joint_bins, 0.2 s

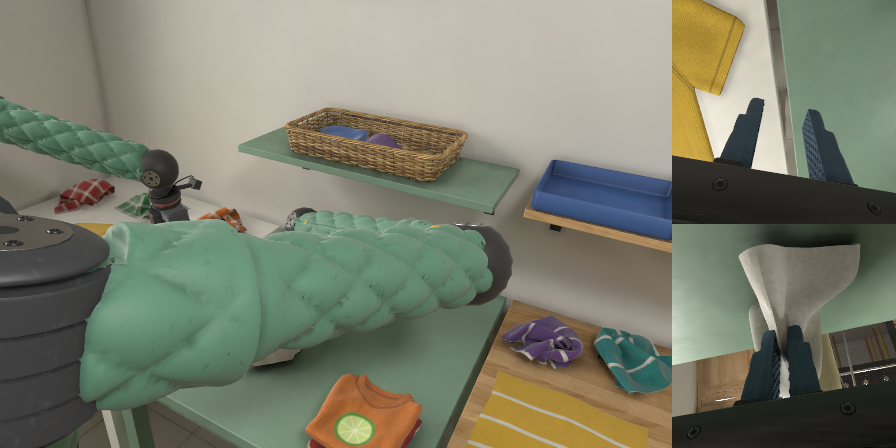R joints 74 23 -101 86 -66 92 61, 658 -5 877, -67 0 -74, -1 -100 0, 9. L joints 86 58 -107 116 70 -68 43, 694 291 942, 14 0 -99, -34 -94 -5, 34. Torso joints 796. Base. Camera -31 -546 1558, 77 43 -46, 50 -87 3

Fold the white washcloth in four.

130 131 129 134 126 125 130 12 128 128 129 128 132 129 121 80 128 128 128 128
